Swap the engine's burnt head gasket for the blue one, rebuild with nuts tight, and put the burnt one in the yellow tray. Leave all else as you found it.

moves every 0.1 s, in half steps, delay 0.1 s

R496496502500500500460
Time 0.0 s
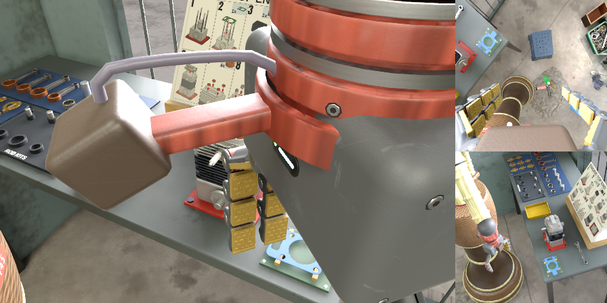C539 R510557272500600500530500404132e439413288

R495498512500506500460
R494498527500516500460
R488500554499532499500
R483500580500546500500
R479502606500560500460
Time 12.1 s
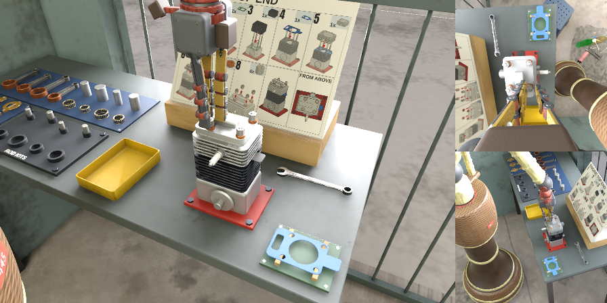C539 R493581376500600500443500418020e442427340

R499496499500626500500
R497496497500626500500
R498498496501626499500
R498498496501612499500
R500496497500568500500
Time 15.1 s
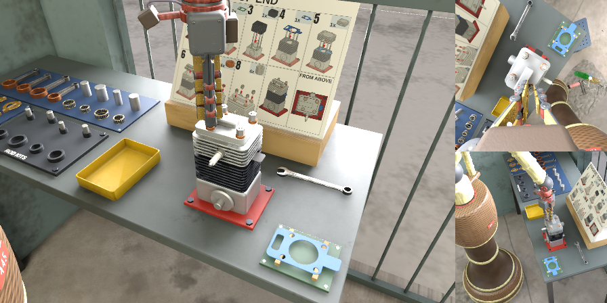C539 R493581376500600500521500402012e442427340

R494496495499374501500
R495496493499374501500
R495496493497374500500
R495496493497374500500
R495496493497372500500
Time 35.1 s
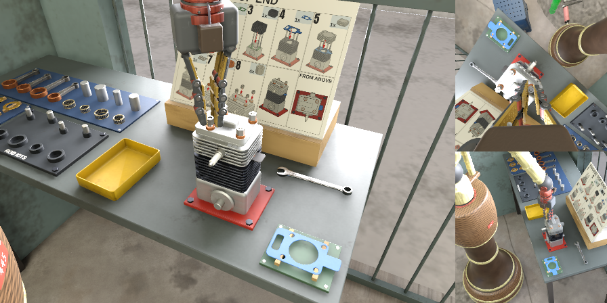C539 R493581376500600500407500464012e442427340

R497496497500374500500
R496496496499374499500
R496496496499374499500
R496496496499374501500
R496496496499374501500
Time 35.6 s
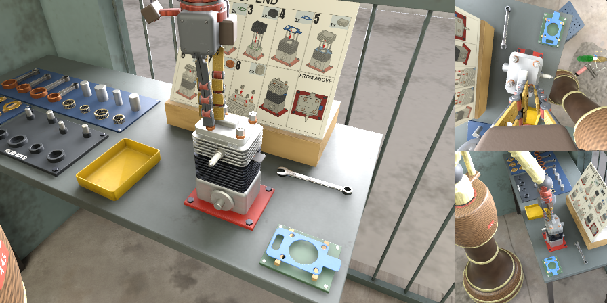C539 R493581376501600500488500401012e441427339

R496496496499374501500
R494496495497372500500
R494496495497372500500
R495496493499374501500
R495496493499374501500
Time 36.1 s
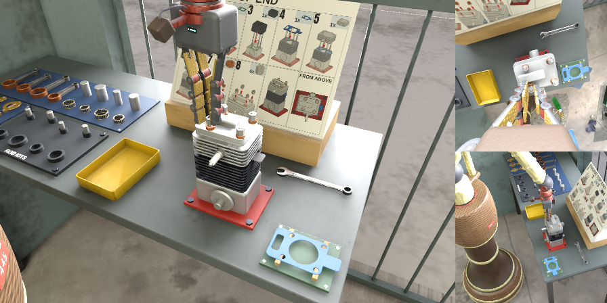C539 R493581376501600500583500444012e441427340

R495496493497374500500
R495496493499374499500
R495496493497374500500
R497496494497374500500
R498496493497372500500
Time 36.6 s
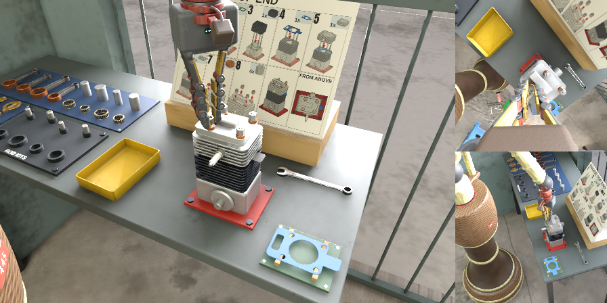C539 R493581376500600500588500547012e441427339

R497496494500372500500
R497498494500374500500
R498498496499376499500
R498496496499408499500
R498492496500454500500
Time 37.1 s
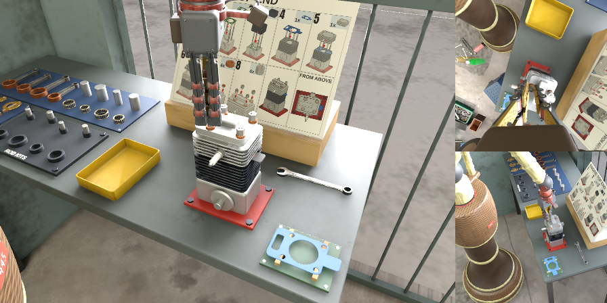C539 R493581376500600500500500600012e441427339

hold
hold
hold
R498488496
R498478496500504500500
R497468497500514500500
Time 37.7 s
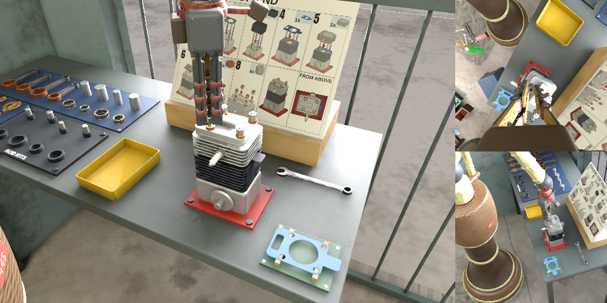C539 R493580376500600500490500599012e441426339

R492464500500528500500
R475468515500544500500
R453478530500560500500
R427490547500576500500
R410496559500590500500
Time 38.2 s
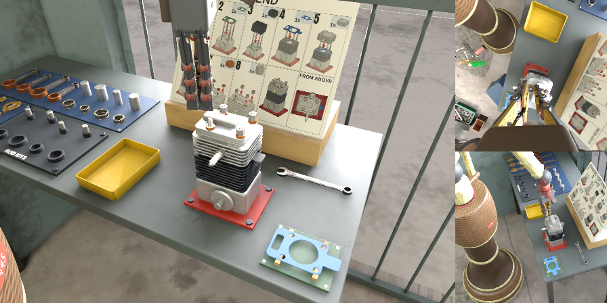C539 R488573379500600500518500598012e436422339

R402504562501600501500
R405510559501604501500
R423534546501606501500
R445562531503608503500
R469594515503608503500
